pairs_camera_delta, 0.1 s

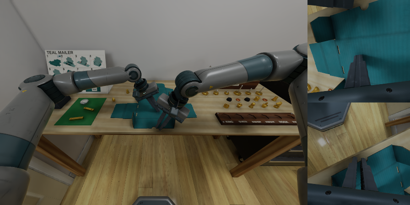R 28 118 506, -33 69 65, -81 -55 18, 10. L 24 40 615, 46 68 57, -89 35 30, 0. Base. Head 0 40. Camera 451, 0 -76 -65

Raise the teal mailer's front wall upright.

R: position x=+12 y=+9 z=-14 rotation rx=-3.5 ry=+10.8 rz=+6.6 grip=+5 | L: position x=+0 y=+11 z=+9 rotation rx=+0.3 ry=-0.1 rz=-0.2 | base forward=+0 left=+0 turn_left=+0.0 | head pan=-0.1 tilt=+0.0
